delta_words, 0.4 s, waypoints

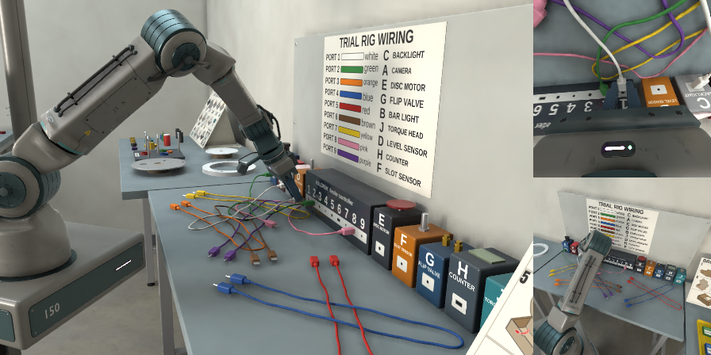R 79 338 1176, 47 87 16, -31 0 95, 15. Base. Camera 1237, 0 24 97, 100 0 0

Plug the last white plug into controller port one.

R right 10 down 1 away 3 tipaway 0 close 15 B500500500
